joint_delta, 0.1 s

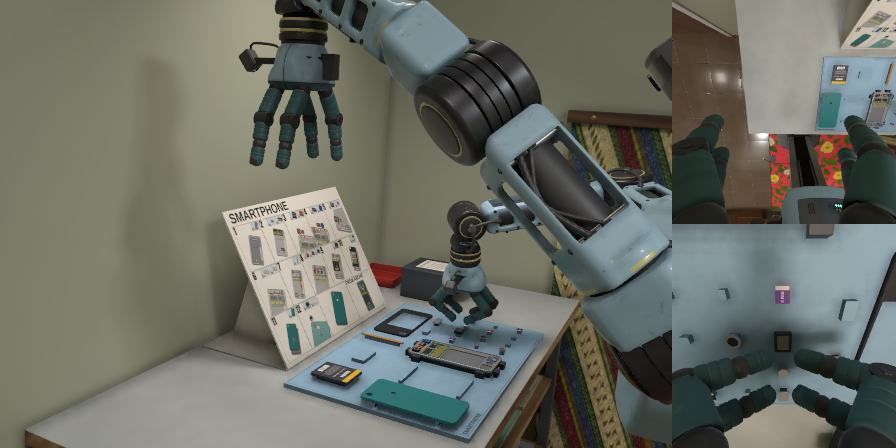R joints 110 71 -121 104 -95 82 -148, 453 -401 33, 0 -17 -99, 100 0 0, 15, tips 19 -15 109, 19 16 109, -19 15 109, -19 -15 109. L joints 138 7 -126 35 -41 114 -66, 522 152 410, 0 0 -100, 0 -100 0, 112, tips 19 66 131, 19 -66 131, -19 -66 131, -19 66 131. Torso joints 602. Base. Camera 80 869 497, 46 -86 -21, -88 -48 5

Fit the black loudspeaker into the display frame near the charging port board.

R486498495499493484504499t500500500i500500500m500500500r500500500 B500500500
